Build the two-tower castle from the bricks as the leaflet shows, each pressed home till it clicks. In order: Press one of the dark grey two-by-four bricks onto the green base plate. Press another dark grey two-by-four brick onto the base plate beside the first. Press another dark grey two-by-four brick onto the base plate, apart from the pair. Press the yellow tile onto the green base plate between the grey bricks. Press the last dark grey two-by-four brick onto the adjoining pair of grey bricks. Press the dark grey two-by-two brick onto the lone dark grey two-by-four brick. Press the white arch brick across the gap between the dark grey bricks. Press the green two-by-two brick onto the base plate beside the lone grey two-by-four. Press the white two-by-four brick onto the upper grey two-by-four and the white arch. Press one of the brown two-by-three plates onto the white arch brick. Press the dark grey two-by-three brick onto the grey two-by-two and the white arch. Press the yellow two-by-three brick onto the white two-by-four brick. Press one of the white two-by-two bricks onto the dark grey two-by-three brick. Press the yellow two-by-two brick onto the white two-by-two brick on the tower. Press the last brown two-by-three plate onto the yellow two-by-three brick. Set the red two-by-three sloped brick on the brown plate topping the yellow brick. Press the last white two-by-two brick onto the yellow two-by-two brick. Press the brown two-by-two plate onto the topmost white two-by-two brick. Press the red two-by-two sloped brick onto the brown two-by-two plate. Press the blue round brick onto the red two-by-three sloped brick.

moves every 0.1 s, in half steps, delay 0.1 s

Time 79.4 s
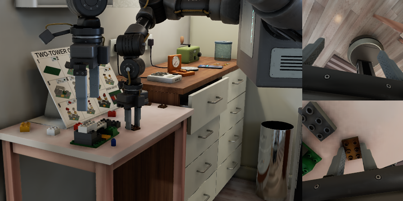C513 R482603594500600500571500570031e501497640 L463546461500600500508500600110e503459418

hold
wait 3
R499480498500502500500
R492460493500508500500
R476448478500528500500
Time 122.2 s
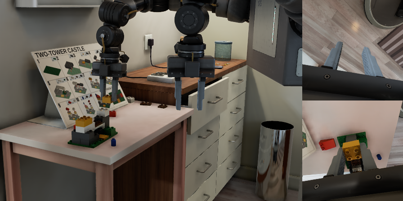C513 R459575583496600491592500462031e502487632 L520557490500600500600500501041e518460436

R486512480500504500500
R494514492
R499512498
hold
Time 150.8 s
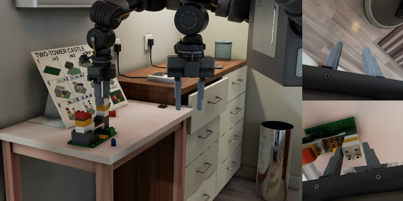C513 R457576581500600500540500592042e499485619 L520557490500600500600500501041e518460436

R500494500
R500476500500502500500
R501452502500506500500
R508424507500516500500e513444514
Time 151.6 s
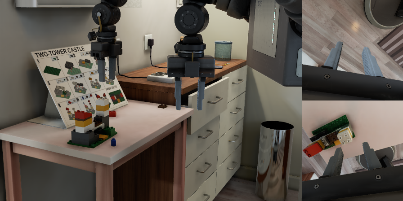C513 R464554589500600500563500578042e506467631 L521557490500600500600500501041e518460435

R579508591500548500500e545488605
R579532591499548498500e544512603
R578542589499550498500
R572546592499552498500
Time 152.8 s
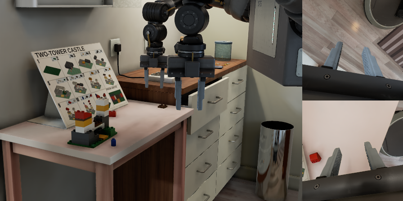C513 R504578651500600499598500479049e546486687 L521557490500600500600500501041e518460435

R539554601503542501500
R532556587501536502500
R525556566500528500500
R514550540500520500500
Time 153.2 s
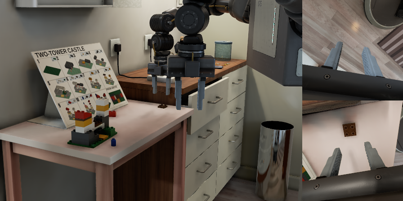C513 R511590669500600500589500454049e559494694 L521557490500600500600500501041e518460435

R506538517500512500500e506524504
R500520504
R500506500
R499500498501500502500
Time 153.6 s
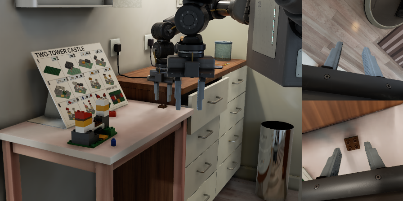C513 R512595671500600500586500449049e560497694 L521557490500600500600500501041e518460435

hold
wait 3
R499498498
hold
hold
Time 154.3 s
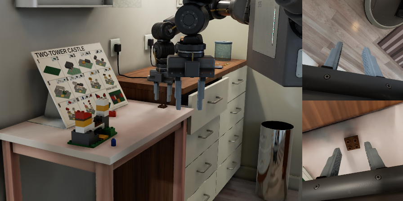C513 R512595671500600500586500449049e560497694 L521557490500600500600500501041e518460435

hold
R500516500
R501530502
R501534502
R501526502
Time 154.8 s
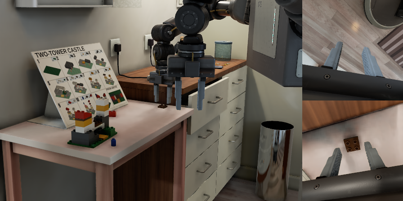C513 R512599671500600500586500449049e558498694 L521557490500600500600500501041e518460435

R502516499
R502508499
hold
hold
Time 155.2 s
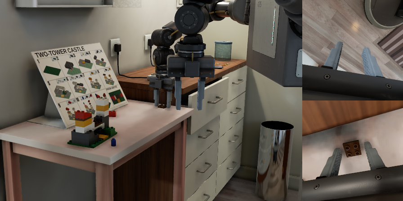C513 R512603671500600500586500449049e558499693 L521557490500600500600500501041e518460435

R500500500500500500460
R500500500500500500460
R500500500500500500460
hold
R500498500500500500467
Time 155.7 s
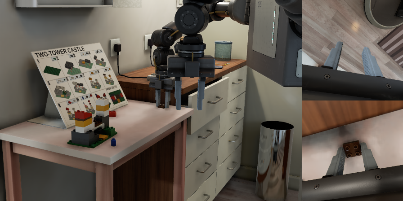C513 R512603671500600500586500449031e558499693 L521557490500600500600500501041e518460435

hold
hold
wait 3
R496482491
R488464479
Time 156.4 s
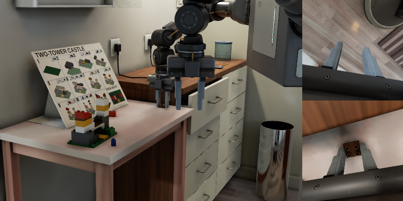C513 R512601671500600500586500449031e558499693 L521557490500600500600500501041e518460435

R471458452
R455462428502498499500
R445464411502496499500
R439464400500496500500
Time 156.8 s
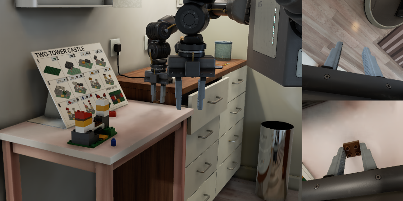C513 R503593657500600501587501450031e547496688 L521557490500600500600500501041e518460435

R439464399499496498500
R440464398499494498500
R439464400500494500500
R439464399498496501500
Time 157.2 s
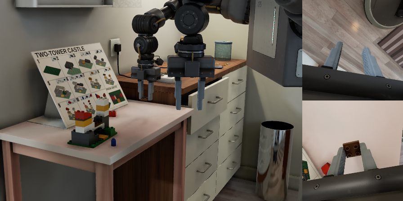C513 R491585636500600501588500453031e529492675 L521557490500600500600500501041e518460436

R439462399498496501500e427472420
R439462399500496500500e428458408
R439462399501494502500e434456403
R439464399e443468403
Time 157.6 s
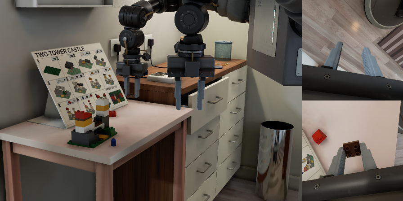C513 R478578614500600500590500456031e514485656 L521557490500600500600500501041e518460436

R439464400500496500500e450478404
R440464402500496500500e455484400
R444468409498496501500e464480400
R450472418498496501500e473476406
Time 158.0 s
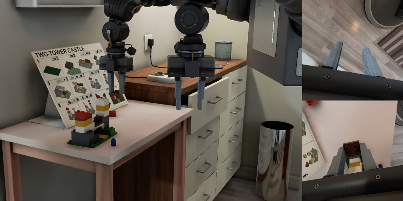C513 R465570594501600500591500459031e504480635 L521557490500600500600500501041e518460436

R459478433e481478418
R467486445501498502500e486486429
R478502464
R486512480
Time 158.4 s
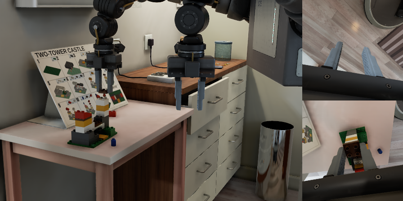C513 R457568581500600500592500460031e501477620 L521557490500600500600500501041e518460436

R494514492
R499512498
hold
R500500500
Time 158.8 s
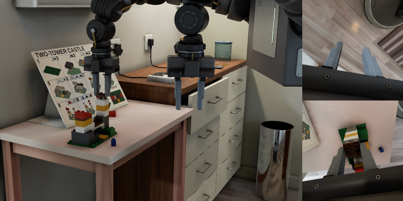C513 R457570581500600500592500460031e500479619 L521557490500600500600500501041e518460436

hold
hold
R500508500
R500514500
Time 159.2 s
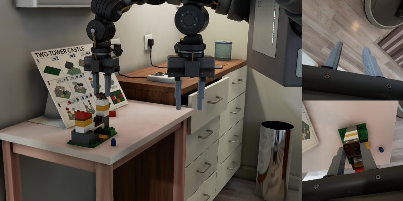C513 R457570580500600500592500460031e500480619 L521557490500600500600500501041e518460435

R501518502
R501516502
R501522502
R501526502
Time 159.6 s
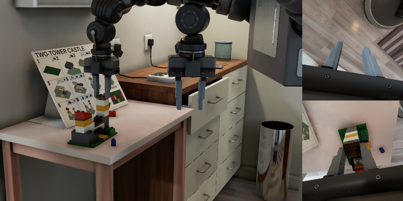C513 R457571580500600501592501460031e500481618 L521557490500600500600500501041e518460435

hold
hold
R501520502
R501514502
R501508502
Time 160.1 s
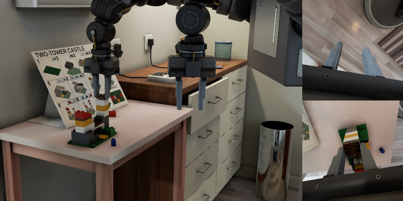C513 R457571580500600501592500460031e500481618 L521557490500600500600500501041e518460436

R501500502
R501496502
R500492500
R502490499
